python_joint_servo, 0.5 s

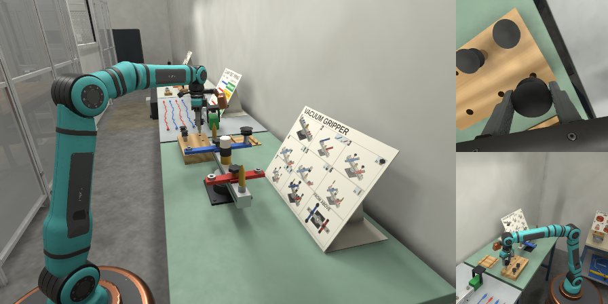R joints -20 13 83 0 84 60, 750 255 116, 0 0 -100, 64 77 0, 48. Camera 89 -813 513, 56 72 -41, 78 -62 -2
arm.servo_j([-0.355, 0.231, 1.448, -0.002, 1.458, 1.054])
arm.gripper.move(0.048)

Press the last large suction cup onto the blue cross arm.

arm.servo_j([-0.282, 0.098, 1.467, -0.002, 1.574, 0.980])
arm.gripper.move(0.038)
